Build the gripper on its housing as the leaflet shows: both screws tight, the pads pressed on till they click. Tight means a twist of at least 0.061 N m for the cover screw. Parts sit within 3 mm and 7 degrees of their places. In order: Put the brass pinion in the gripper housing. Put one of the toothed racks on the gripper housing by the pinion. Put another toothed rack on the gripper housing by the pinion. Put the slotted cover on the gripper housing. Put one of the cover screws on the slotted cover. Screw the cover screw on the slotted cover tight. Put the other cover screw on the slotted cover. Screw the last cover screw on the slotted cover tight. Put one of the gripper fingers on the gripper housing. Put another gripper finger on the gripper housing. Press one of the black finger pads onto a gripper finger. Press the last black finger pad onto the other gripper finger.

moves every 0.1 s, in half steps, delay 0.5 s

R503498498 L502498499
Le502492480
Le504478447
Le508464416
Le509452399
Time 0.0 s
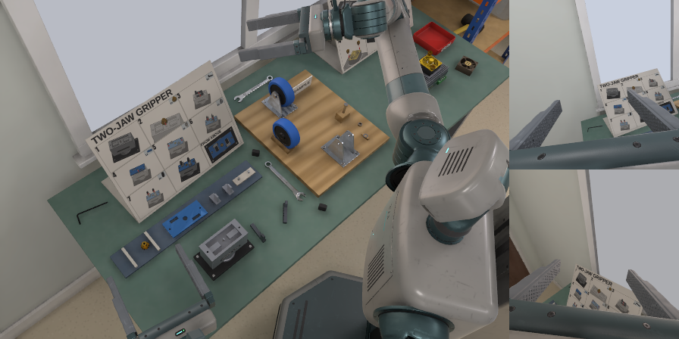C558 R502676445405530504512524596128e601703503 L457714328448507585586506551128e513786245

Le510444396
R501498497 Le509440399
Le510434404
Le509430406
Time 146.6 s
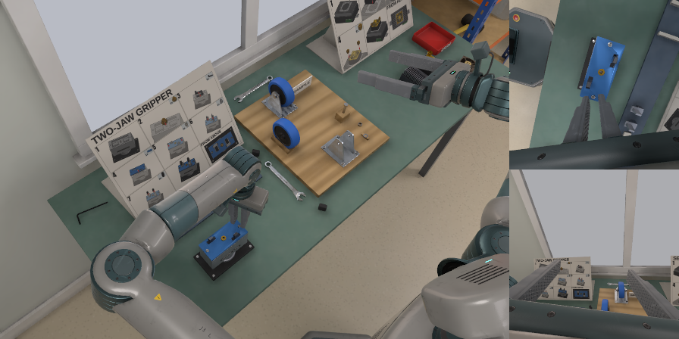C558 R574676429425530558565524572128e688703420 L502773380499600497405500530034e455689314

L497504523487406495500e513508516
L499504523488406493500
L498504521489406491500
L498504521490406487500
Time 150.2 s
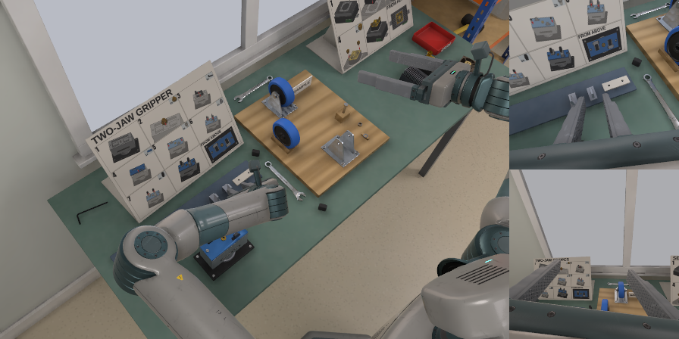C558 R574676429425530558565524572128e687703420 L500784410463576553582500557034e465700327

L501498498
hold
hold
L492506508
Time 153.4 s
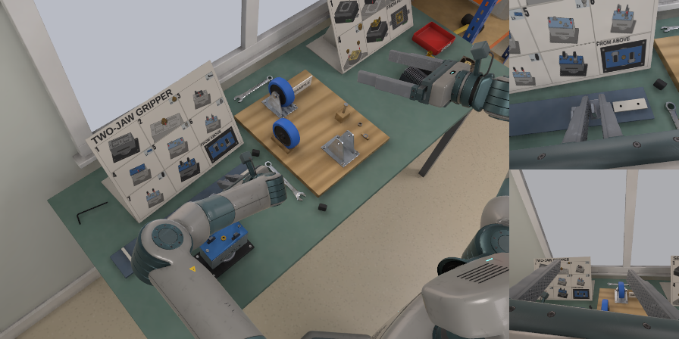C558 R574676429424530558565524572128e688702420 L490783417455574550574500567019e465700327

L477470350e443470407
L478480355496500498500e446478406
L482492376e457490422
L487502401e465500438
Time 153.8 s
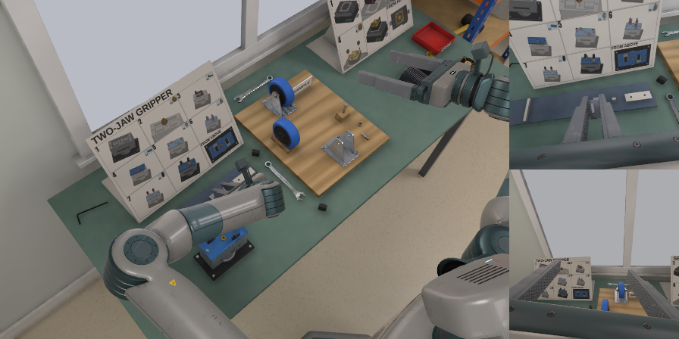C558 R574676429424530558565524572128e688703420 L487772399456575550575500567019e456690315

L492506436e480504464
hold
hold
hold
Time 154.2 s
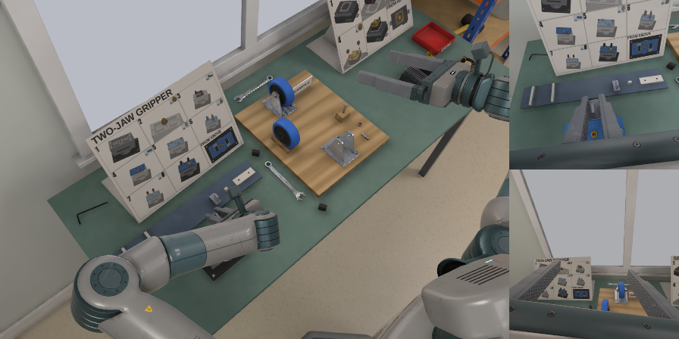C558 R574676429424530558565524572128e688703420 L484768377457575549575500566019e447686301

hold
hold
hold
L499502497
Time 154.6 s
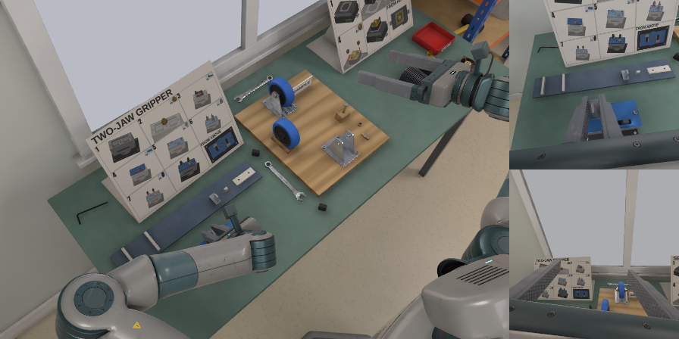C558 R574676429425530558565524572128e688703419 L483769370457576549575500566019e445687296

L500504496
L500508496
L500510496
L499514497
L499514497
L501514498
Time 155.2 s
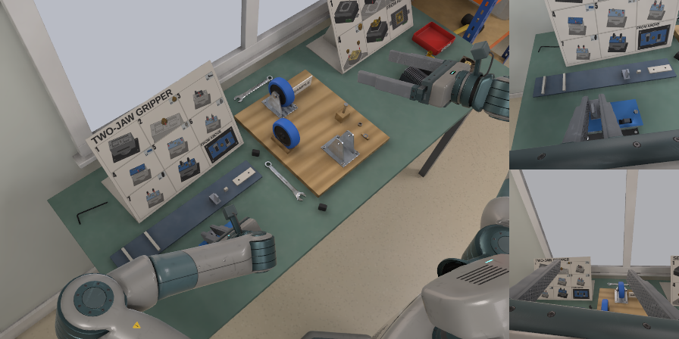C558 R574676429425530558565524572128e688703420 L483769369457576548575500567019e445687296

L501514498
L501514498
L501514498
L501512498
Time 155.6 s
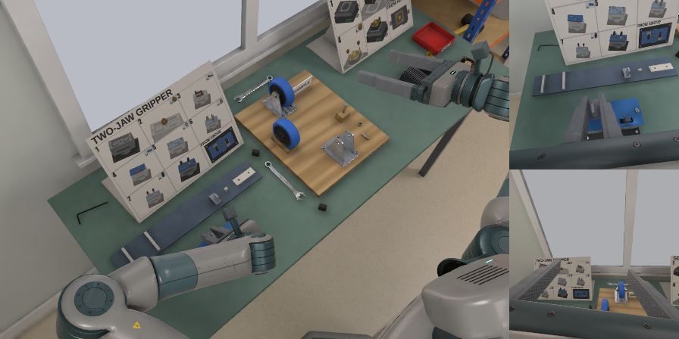C558 R574676429425530558565524572128e688703420 L483771369457576548575500567019e444689296

L501508498
L501504498
hold
hold
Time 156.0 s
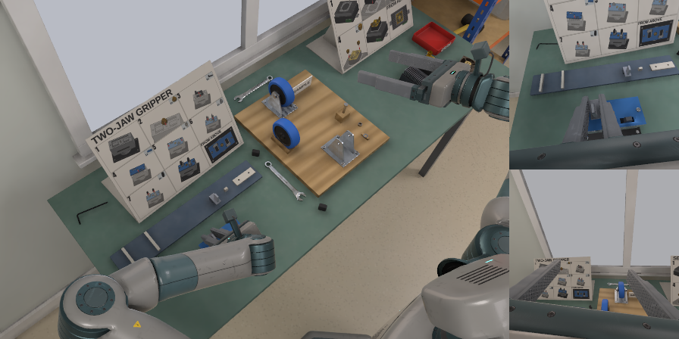C558 R574676429425530558565524572128e688703420 L483774369457576548575500567019e444691297

L501500498501500498514
L501500498501500498509
hold
hold
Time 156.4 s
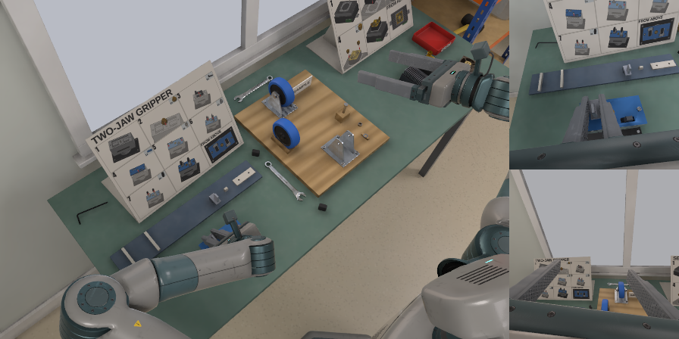C558 R574676429425530558565524572128e688703420 L483775369456576548575500567019e444692297

hold
hold
L500478496e502480496
L499454497e505460493
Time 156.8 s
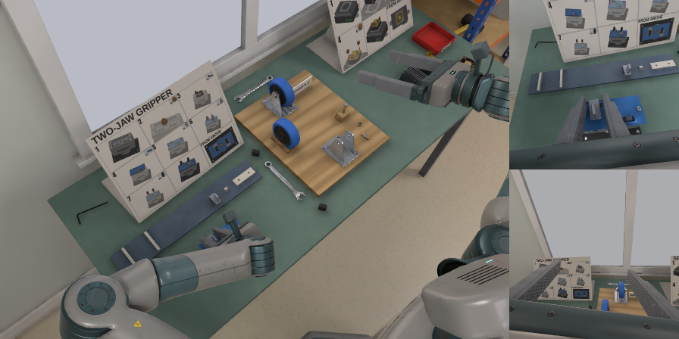C558 R574676429425530558565524572128e688703420 L483775369457576549575500567028e444692297

L499422502498500499500e506434485
L501406509493500495500e508422480
L504424538484498487500e514434497
L504460569477498477506e522458520
L507502589470498473500
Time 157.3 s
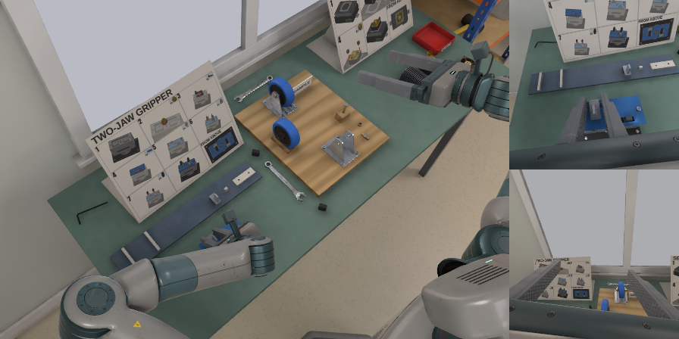C558 R573676429425530558565524572128e688703420 L483773369457576549575500567028e444690297

L508532596467500469500
L508548592466500467500
L508558586466500467500
L507564583468500467500
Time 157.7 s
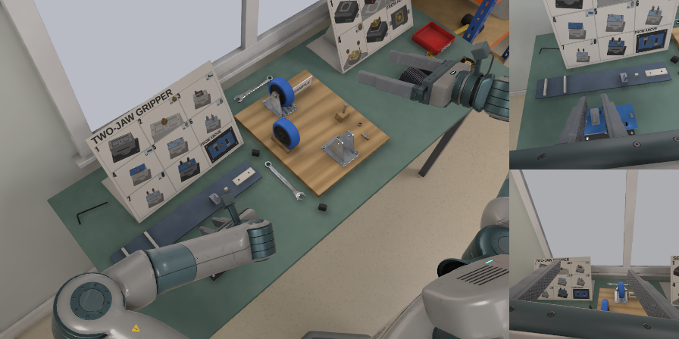C558 R574676429425530558565524572128e688703420 L483761374460581543574501567032e446680296

L508568581468498467500
L506572580469498470500
L506576576469498470500
L505572561476500475500
